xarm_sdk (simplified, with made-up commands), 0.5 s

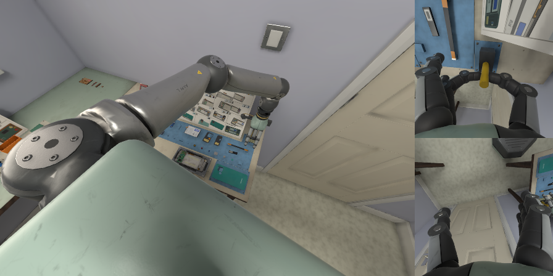R 396 -399 1214, 0 0 -100, 0 100 0, 126, tips 0 -75 145, 23 74 147, 0 74 147, -23 74 147. L 613 54 850, -5 -2 -100, 98 18 -6, 7, tips 0 15 129, 23 -77 145, 0 -10 131, -23 -77 145. Base. Head 33 58. Camera 113 35 1502, 44 29 -85, 55 -84 0
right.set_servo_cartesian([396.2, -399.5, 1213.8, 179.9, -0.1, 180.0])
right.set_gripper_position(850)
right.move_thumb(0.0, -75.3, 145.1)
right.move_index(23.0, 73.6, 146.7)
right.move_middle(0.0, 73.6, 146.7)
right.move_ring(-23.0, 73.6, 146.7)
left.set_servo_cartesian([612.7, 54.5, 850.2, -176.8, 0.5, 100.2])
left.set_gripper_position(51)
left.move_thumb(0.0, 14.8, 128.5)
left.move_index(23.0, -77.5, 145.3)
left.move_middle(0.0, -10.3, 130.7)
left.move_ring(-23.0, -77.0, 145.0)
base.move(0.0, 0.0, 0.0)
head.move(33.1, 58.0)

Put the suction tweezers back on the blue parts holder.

right.set_servo_cartesian([396.2, -399.5, 1213.8, 180.0, -0.1, 180.0])
left.set_servo_cartesian([613.1, 54.3, 839.8, -176.9, 0.5, 100.2])
left.set_gripper_position(0)
left.move_thumb(0.0, -5.0, 114.5)
left.move_index(23.0, -78.2, 145.1)
left.move_middle(0.0, 20.7, 104.4)
left.move_ring(-23.0, -77.3, 144.8)
base.move(-0.1, 0.0, 0.0)
